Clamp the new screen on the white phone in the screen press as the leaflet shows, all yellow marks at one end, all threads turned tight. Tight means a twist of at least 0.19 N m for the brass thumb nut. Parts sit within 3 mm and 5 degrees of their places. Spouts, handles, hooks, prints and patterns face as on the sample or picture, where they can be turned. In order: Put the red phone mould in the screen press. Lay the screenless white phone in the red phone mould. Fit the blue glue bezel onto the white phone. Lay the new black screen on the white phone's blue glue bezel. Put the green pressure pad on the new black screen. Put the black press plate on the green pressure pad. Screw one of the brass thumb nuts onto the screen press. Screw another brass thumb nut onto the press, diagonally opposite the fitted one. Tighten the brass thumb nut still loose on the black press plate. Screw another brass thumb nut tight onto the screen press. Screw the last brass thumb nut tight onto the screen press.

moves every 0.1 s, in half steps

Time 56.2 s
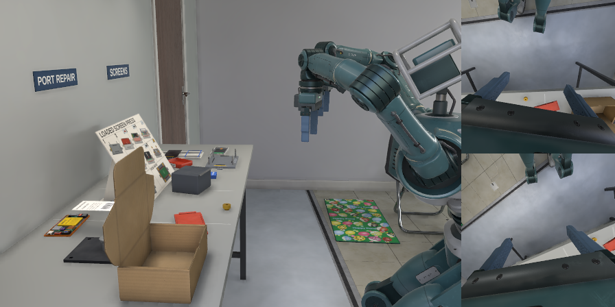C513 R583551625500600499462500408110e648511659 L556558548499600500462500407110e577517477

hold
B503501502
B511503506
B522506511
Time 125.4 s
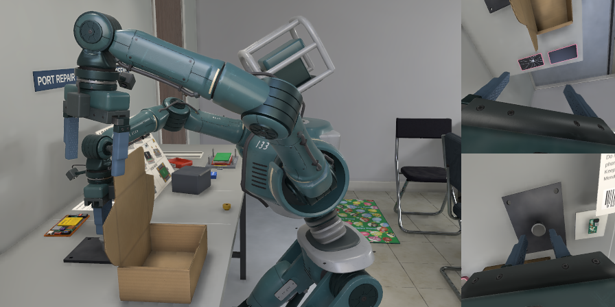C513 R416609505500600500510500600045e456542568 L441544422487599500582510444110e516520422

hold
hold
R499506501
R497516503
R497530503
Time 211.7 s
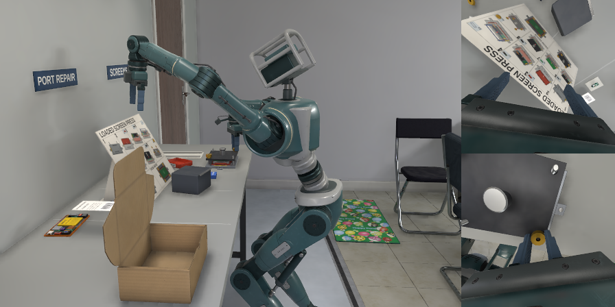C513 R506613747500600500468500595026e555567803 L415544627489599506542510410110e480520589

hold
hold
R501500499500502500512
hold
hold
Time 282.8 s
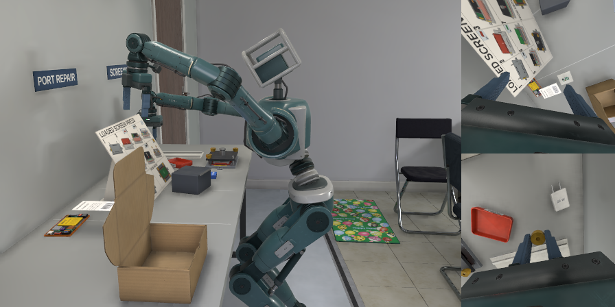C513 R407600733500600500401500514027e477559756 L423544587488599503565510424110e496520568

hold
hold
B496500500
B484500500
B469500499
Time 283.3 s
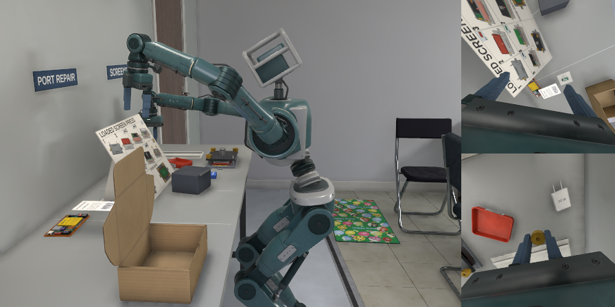C513 R408601733500600500401500514027e480559756 L423544587488599503565510424110e498520568

B461501499
B465501499
B479500500
hold
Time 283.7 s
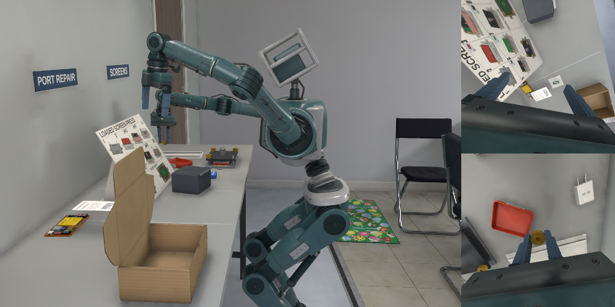C513 R424600731499600500401499514027e494559755 L440544586487599503564511424110e512520566

hold
hold
hold
hold
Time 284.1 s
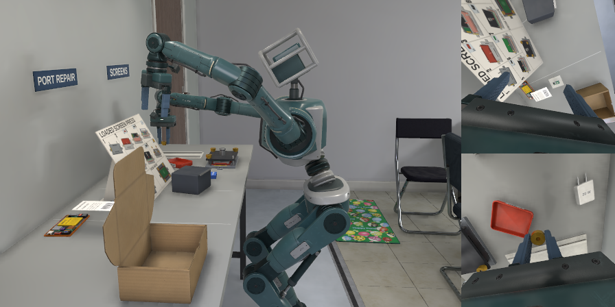C513 R423601732500600500401500514027e493559755 L438544586488599503564510424110e511520566

hold
R511494497
R525488494500496500500
R551488488500474500500
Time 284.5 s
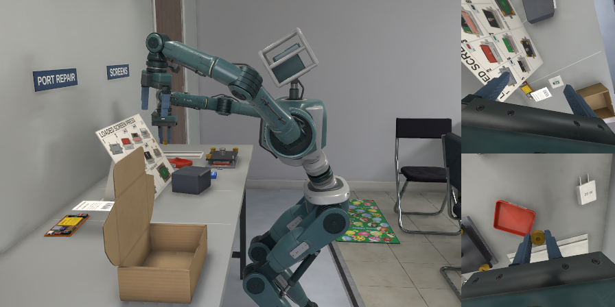C513 R424600731500600500401500514027e494559757 L438544586488599503564510424110e511520566

R573494482500448500500
R585498482501428499500
R583500481501418499500
R578500481501412499500e529502542
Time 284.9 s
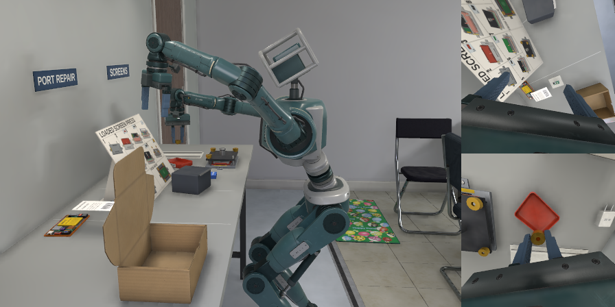C513 R441599727499600501406499466027e501561769 L439544586488599503564510424110e511520566

R573500482500412497500e529490536
R569500484500412497500e526490531
R566502484501412499500e522496524
R563500484501412499500
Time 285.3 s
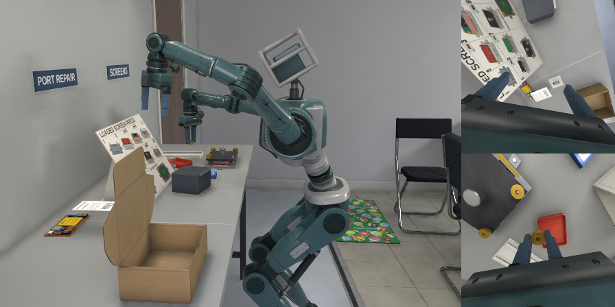C513 R456599723500600500445500416027e507560776 L438544586488599503564510424110e511520567

R562500485501414499500
R562498485500414500500
R563500484500412500500
R563502484501412499500
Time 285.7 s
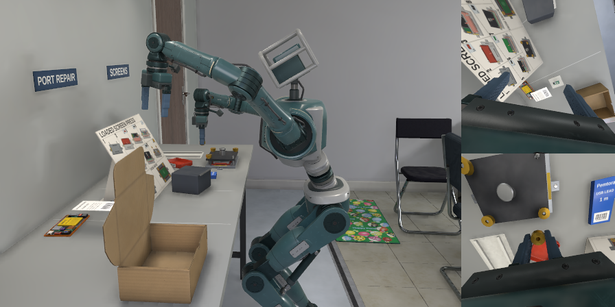C513 R469598720499600500506500400027e510561780 L439544586488599503564510424110e511520567

R565502485501414499500
R566500484501414499500
R570500482501414499500e510498510
R573500482501416499500
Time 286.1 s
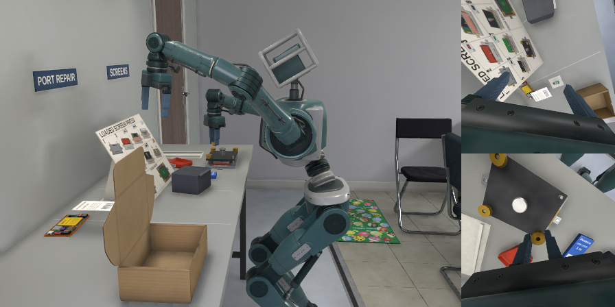C513 R484599716500600500564500423027e512562783 L439544586488599503564510424110e511520567

R578500481500420500500
R575504483500436500500
R566506484501454499500
R545510488500474497500
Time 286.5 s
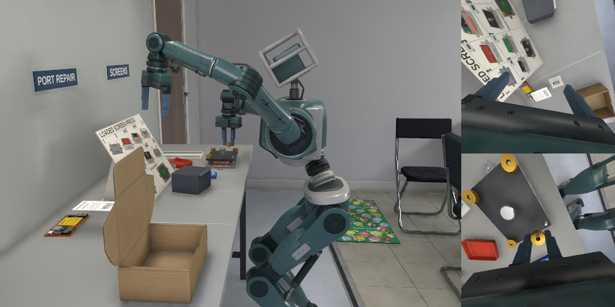C513 R499599713499600500592501462027e513563784 L439544586488599503564510424110e511520566

R524512493499488499500
hold
R503504500
hold
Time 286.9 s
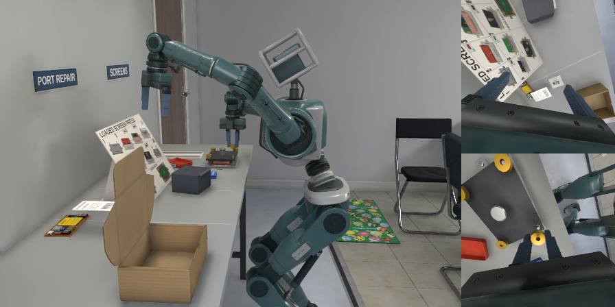C513 R502601712500600500594500467027e513564784 L439544586488599503564510424110e511520567

hold
hold
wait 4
R499504499
R497508497503500500500
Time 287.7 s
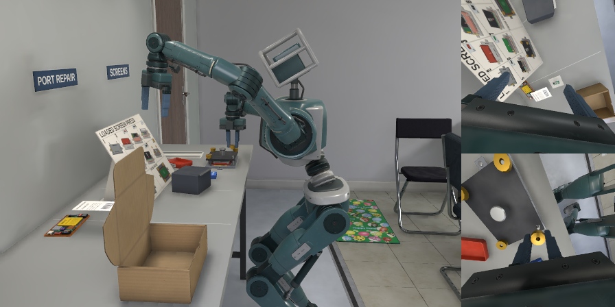C513 R502602712500600500594500467027e513564784 L439544586488599503564510424110e511520567

R499510499
R500510500500500500500
R500510500
R500512500
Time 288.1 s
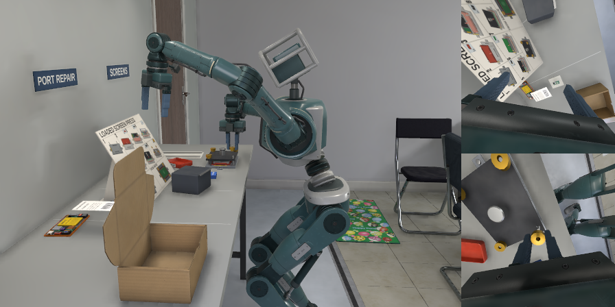C513 R502604711500600500594500467027e513565783 L439544586488599503564510424110e511520567

R500512500
R500512500
R500510500
R500510500
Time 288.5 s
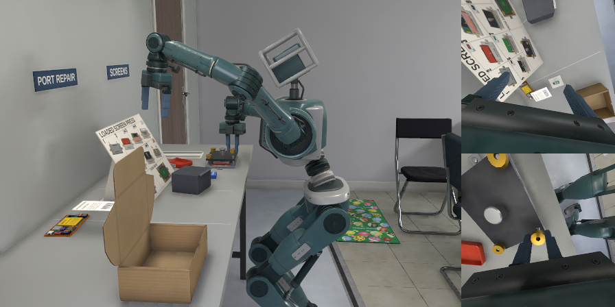C513 R502606711500600500594500467027e513567784 L439544586488599503564510424110e511520567

R500510500
R500512500e503498503
R500512500
R500510500
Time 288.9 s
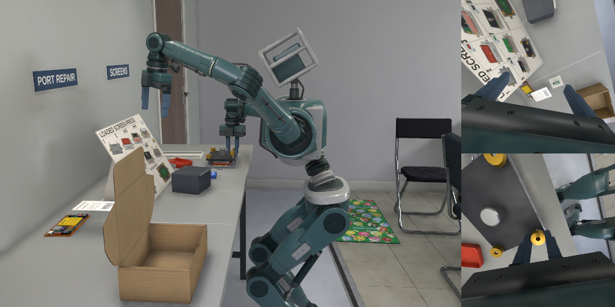C513 R502609711500600500594500467027e514567784 L439544586488599503564510424110e511520566

R500510500
R500512500
R500500500
hold
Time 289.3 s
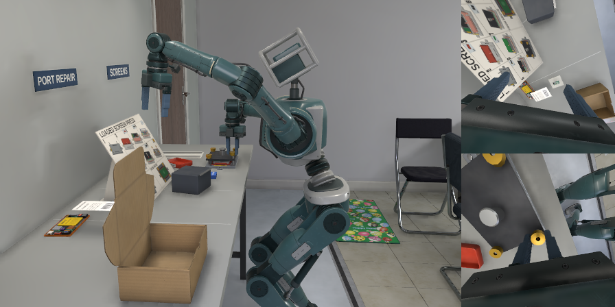C513 R502609711500600500594500467027e514567784 L439544586487599503564510424110e511520566

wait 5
R500498500
hold
R500498500
hold
R500502500
R500504500
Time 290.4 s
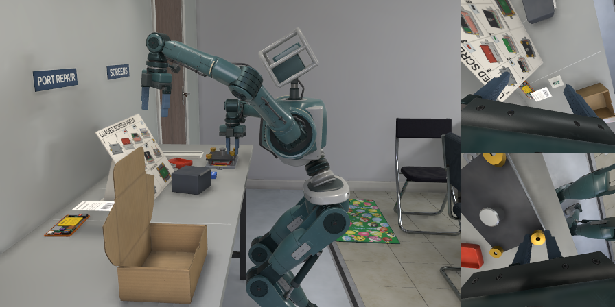C513 R502609711500600500594500467027e514567784 L439544586488599503564510424110e511520566

R503508500
R501512501
R500500500
hold
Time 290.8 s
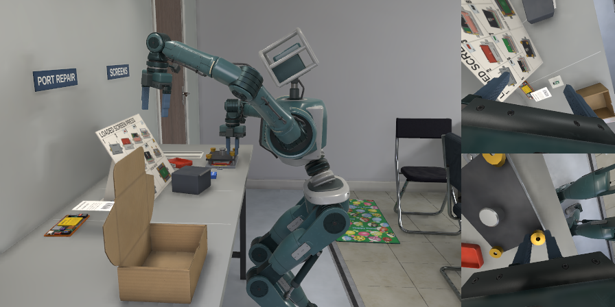C513 R502609711500600500594500467027e514567784 L439544586487599503564510424110e511520566

hold
hold
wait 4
R501502501
R501504501
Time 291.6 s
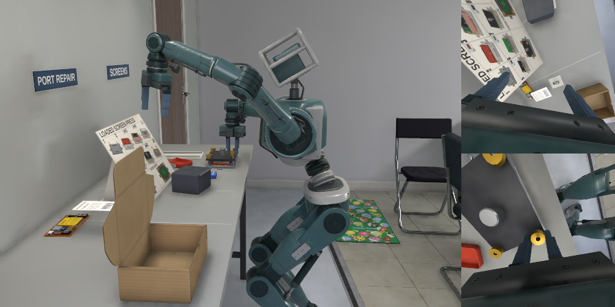C513 R502609711500600500594500467027e514568784 L439544586488599503564510424110e511520566

hold
R499502499
R499502499
hold
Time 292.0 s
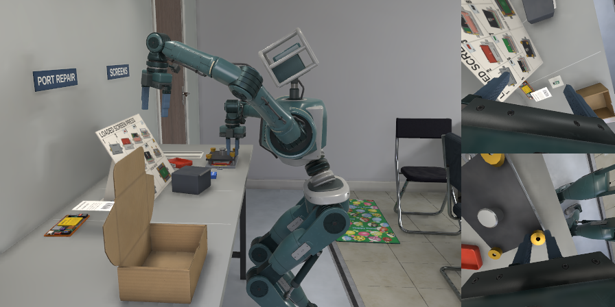C513 R502610712500600501594500467027e514568784 L439544586488599503564510424110e511520566

R500504500
hold
R500504500
hold
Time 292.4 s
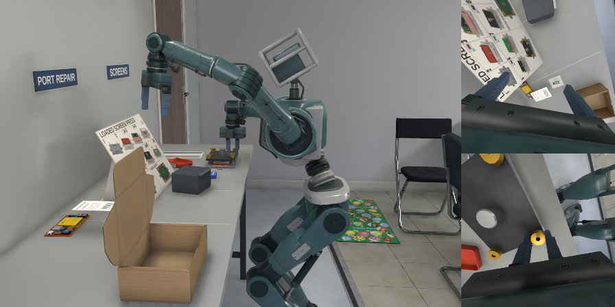C513 R502611712500600500594500467027e514568784 L439544586488599503564510424110e511520566

R500504500
R500504500
R500504500
R499504499
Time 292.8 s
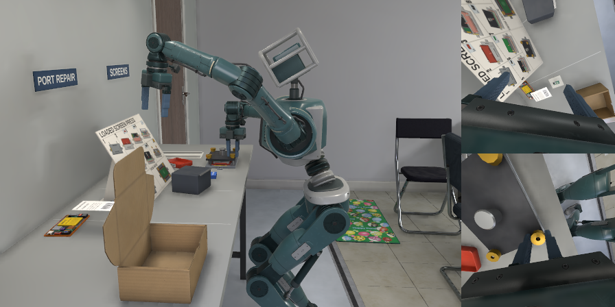C513 R502612712501600500594500467027e514569784 L438544586488599503564510424110e511520566

hold
R499504499499500501500
hold
hold
R499502499
hold
R500502500
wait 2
R499504499
R499504501
hold
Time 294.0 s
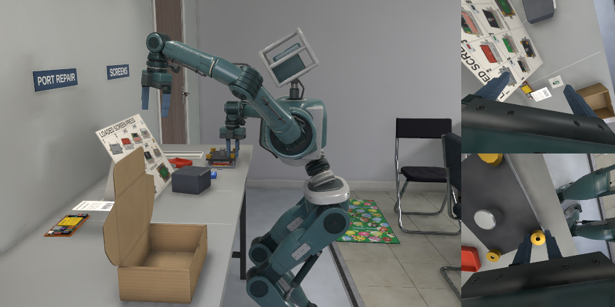C513 R502612712500600500594500467027e514569784 L439544586488599503564510424110e511520566

R501502501
R501504499
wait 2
R500502497
hold
R497504497
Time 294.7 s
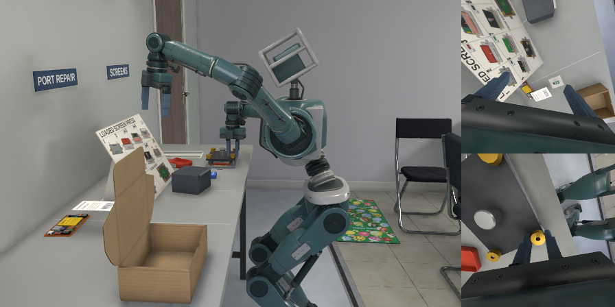C513 R502612712500600500594500467027e514569784 L439544586488599503564510424110e511520566

hold
R497502497
R496502499
R496502501
hold
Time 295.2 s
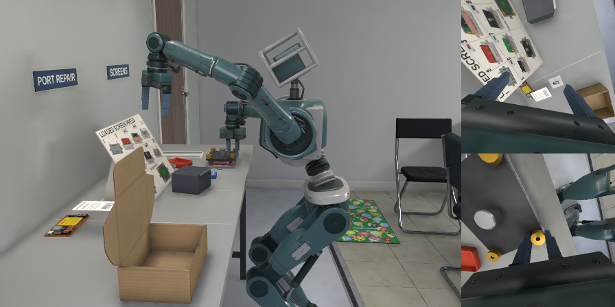C513 R502612712500600500594500467027e514569784 L439544586487599503564510424110e511520566

R496504501
R497504503
R499504504
hold
R500502503
R501502504
R503504503
R504504501
hold
R506504500
R506504497
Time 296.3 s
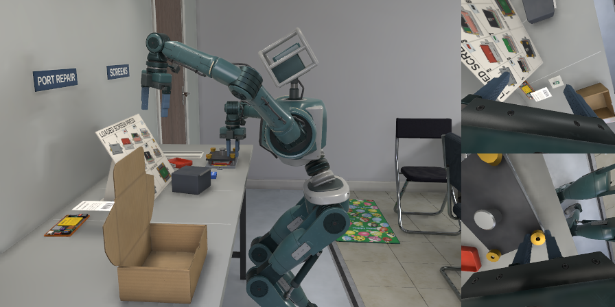C513 R502612712500600500594500466027e514569785 L438544586488599503564510424110e511520566

hold
R504502496
R503504497
R500504497
R499504499
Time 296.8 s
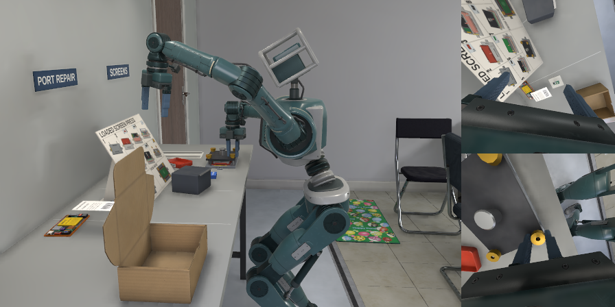C513 R502612712500600500594500467027e514569784 L439544586488599503564510424110e511520566

R497502500
R497504503
hold
R497502503
hold
R499504501
R496504501
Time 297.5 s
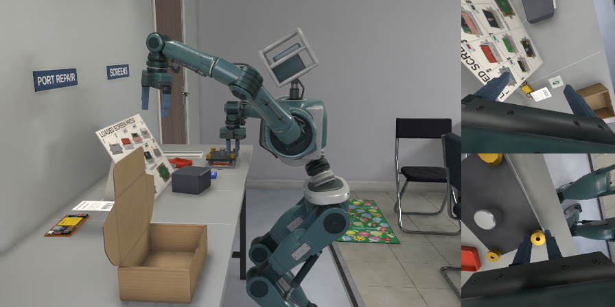C513 R502612712500600500594500467027e514569785 L439544586487599503564510424110e511520566

R494504503
R492504503
hold
R493502502
R496502501500502500500
R499504501
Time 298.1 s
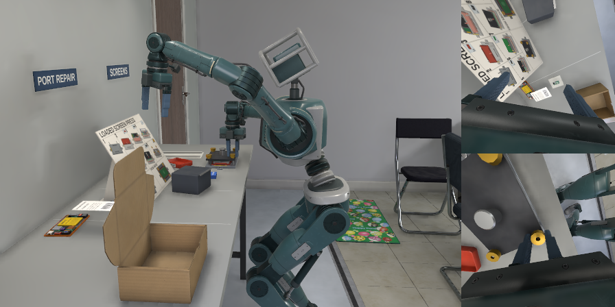C513 R502612712500600500594500467027e514569785 L439544586487599503564510424110e511520566

R500502500
R503500500
R504496499
hold
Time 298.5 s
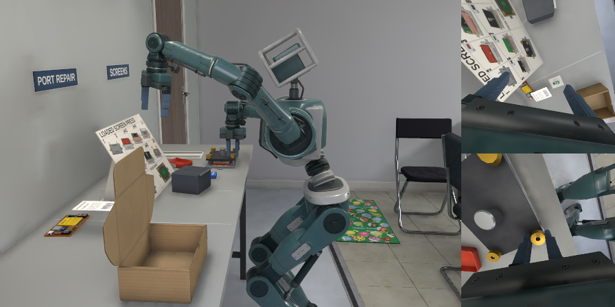C513 R502612712500600500594500466027e514569785 L438544586488599503564510424110e511520566

R504498499
R504502499
R504504499
R504508499
R504506499500498497500
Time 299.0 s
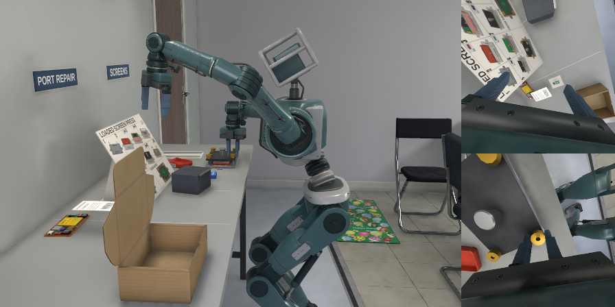C513 R503612712500600500594500466027e514569785 L438544586488599503564510424110e511519566

R503506500
R501504504
R504504510
R506504508
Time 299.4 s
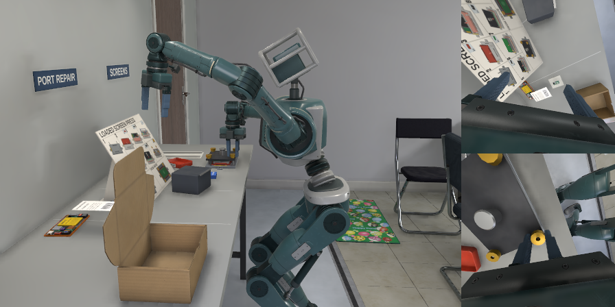C513 R502612712500600499594499467027e515569785 L439544586488599503564510424110e511520566

R507504510
R507504507
R504504504501500499500
R503504500500500500500
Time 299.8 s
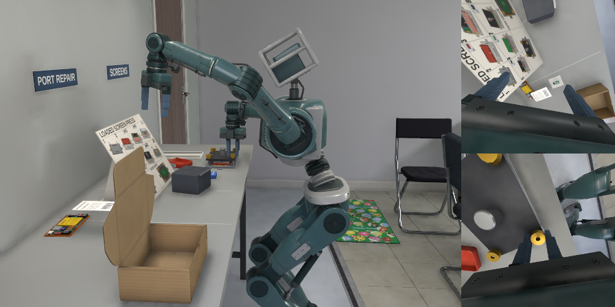C513 R502612712500600499594500467027e515570785 L438544586488599503564510424110e511520566

hold
R500500497
R499498499
R499498499
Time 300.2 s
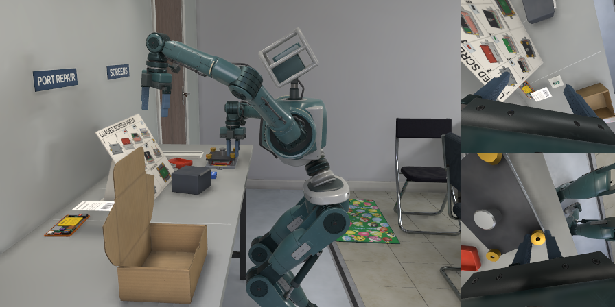C513 R502612711500600499594500467027e515570785 L438544586488599503564510424110e511520566

R499500499
R499502499
R499504499
hold
R499504499
R497504497
R494504494
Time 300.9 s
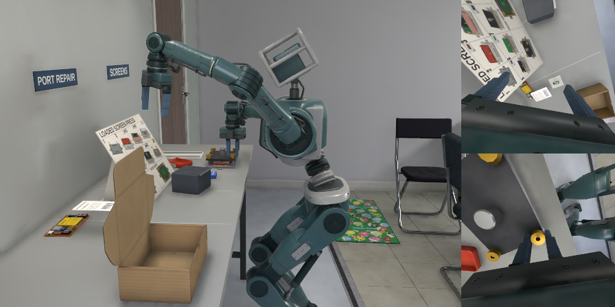C513 R502612711500600499594499467027e514570785 L439544586487599503564510424110e511520566

R491502494
R493502496
R494500497
R497498500
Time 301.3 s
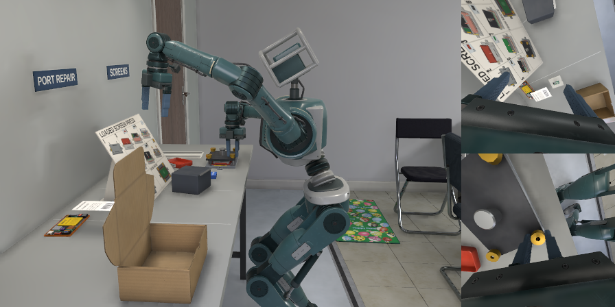C513 R502612712501600499594499467027e514570784 L439544586488599503564510424110e511520566

R500496500
R501498501
R501500501
R501502501
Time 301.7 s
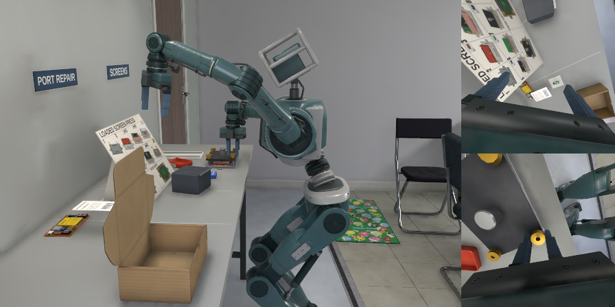C513 R502611712500600499594500467027e515570785 L438544586488599503564510424110e511520566

R500504500
R500504500
R500504500
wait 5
R501504501
R503502503
hold
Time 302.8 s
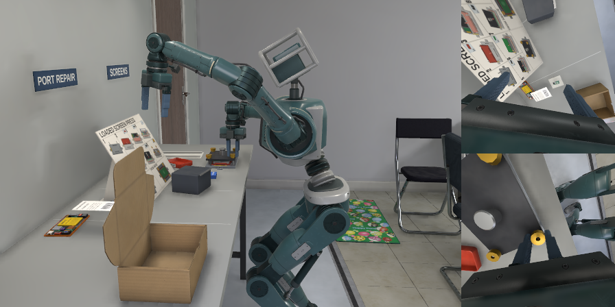C513 R502612712500600498594500467027e515570785 L438544586488599503564510424110e511520566

R504504504
R506504506
R509504506
R500500500500500500500
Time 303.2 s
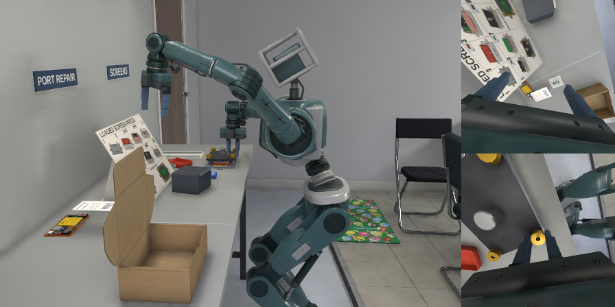C513 R502612712499600498594500467027e516570786 L438544586488599503565510424110e511520566

hold
hold
hold
hold
R501500501499546499500
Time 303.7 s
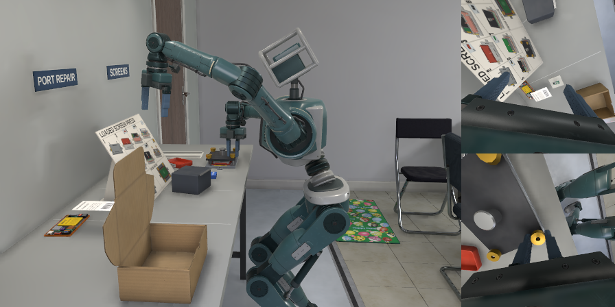C513 R502612712499600498594500467027e516570786 L438544586488599503564510424110e511520566

R501500501499592499500
R500500503499614496500
R500500503499614496500e501490501
R500500503499614496500
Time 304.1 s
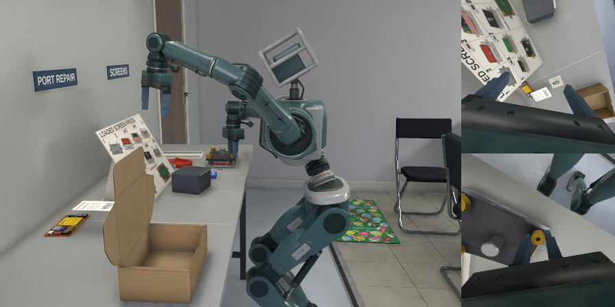C513 R502612712498600498556499417027e515569786 L439544586488599503564510424110e511520566

R500500503496614496500
R500500503496616496500
R500500503494616494500
R500500503493616496500e510492510
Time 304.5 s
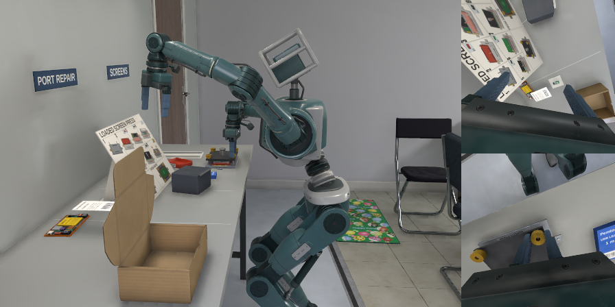C513 R502612712499600500467499406027e515568785 L439544586488599503564510424110e511520567

R501500504494616497500
R501500504496616499500
R501500504496614499500
R501500504496616499500
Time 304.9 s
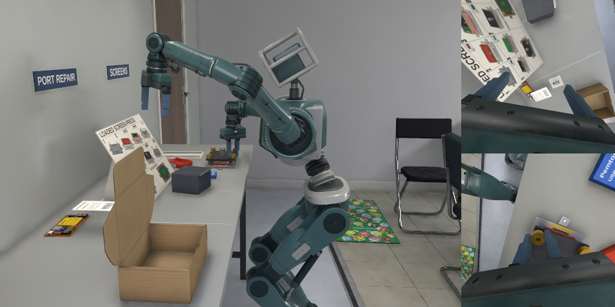C513 R502612712500600499408499461027e515567786 L438544586488599503564510424110e511519566

R501500504496616499500e510490507
R501500504497618497500
R501500504497616497500
R501500504497616497500
